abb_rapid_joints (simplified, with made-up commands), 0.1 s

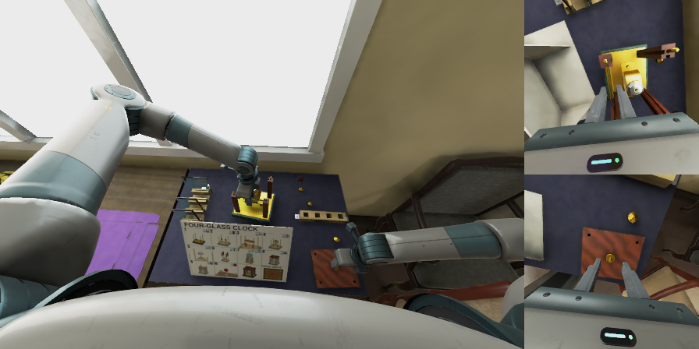R joints 56 59 -121 134 -149 66 -92, 265 -299 866, 0 0 -100, 9 -100 0, 50. L joints 85 22 -121 112 72 -62 -3, 478 79 955, 0 0 -100, 99 -15 0, 24. Torso joints 921. Base. Camera 128 3 1636, 58 4 -81, 7 -100 0
T_ROB_R: MoveAbsJ [56.4,59.4,-120.8,134.1,-149.0,66.3,-91.9], v10, fine, tool0;
T_ROB_R: g_MoveTo 50.4;
T_ROB_L: MoveAbsJ [84.8,22.0,-120.7,112.0,71.6,-62.2,-2.7], v10, fine, tool0;
T_ROB_L: g_MoveTo 23.8;
Set_torso [920.7];
Set_base [0.0,0.0,0.0];

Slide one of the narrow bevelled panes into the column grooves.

T_ROB_L: MoveAbsJ [86.5,22.5,-119.8,113.7,73.2,-63.3,-2.6], v80, fine, tool0;
Set_base [0.1,0.1,0.0];
